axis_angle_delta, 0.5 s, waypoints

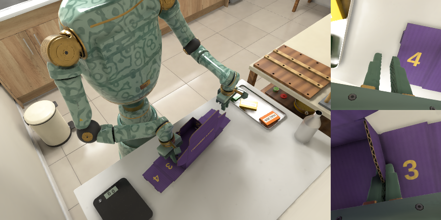R 402 -96 21, 30 0 -95, -2 -100 -1, 2. L 402 291 49, 0 4 -100, -2 -100 -4, 16. Base. Camera 768 -446 1001, -48 42 -77, 72 69 -7

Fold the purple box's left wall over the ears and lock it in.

right position: 0.0 -0.3 -1.0; rotation: -0.82 0.07 -0.57 0.2; gripper: 0.0
left position: 0.2 -0.2 -3.6; rotation: 0.22 0.97 -0.08 0.1
base: 0.0 0.0 0.0
